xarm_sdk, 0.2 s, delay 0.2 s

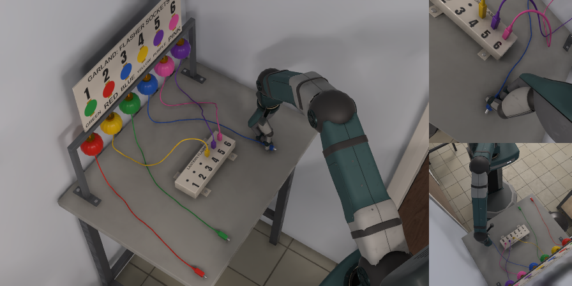R 554 -254 11, -60 -8 -80, 79 11 -60, 0, tips 42 47 118, 20 46 120, 6 34 76. Camera -24 614 1501, 39 -42 -82, -72 -69 1
arm.set_servo_cartesian([554.2, -253.9, 10.7, -142.9, -0.1, 97.9])
arm.set_gripper_position(0)
arm.move_thumb(41.5, 46.8, 117.7)
arm.move_index(20.4, 46.3, 120.4)
arm.move_middle(5.7, 34.5, 76.1)

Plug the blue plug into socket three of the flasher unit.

arm.set_servo_cartesian([559.9, -227.8, 59.7, -153.7, 6.1, 93.7])
arm.move_thumb(24.9, 60.3, 112.9)
arm.move_index(20.0, 39.8, 117.0)
arm.move_middle(5.7, 34.1, 76.6)
